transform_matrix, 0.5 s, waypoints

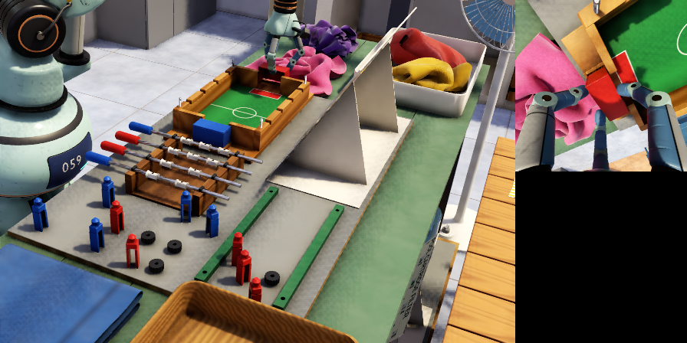R 305 542 88, -1 -6 -100, -86 -51 4, 46, tips 0 -29 146, 30 17 146, -26 14 146. Base. Camera 885 -962 726, -32 79 -52, 91 41 6
matrix: 0.514 -0.858 -0.007 0.305 -0.856 -0.513 -0.062 0.542 0.050 0.038 -0.998 0.088; gripper: 0.046; thumb: 0.000 -0.029 0.146; index: 0.030 0.017 0.146; middle: -0.026 0.014 0.146
base: 0.000 0.000 0.000

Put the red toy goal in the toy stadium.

matrix: 0.514 -0.858 -0.008 0.305 -0.856 -0.512 -0.063 0.542 0.050 0.039 -0.998 0.074; gripper: 0.031; thumb: 0.000 -0.026 0.145; index: 0.022 0.013 0.144; middle: -0.022 0.013 0.145
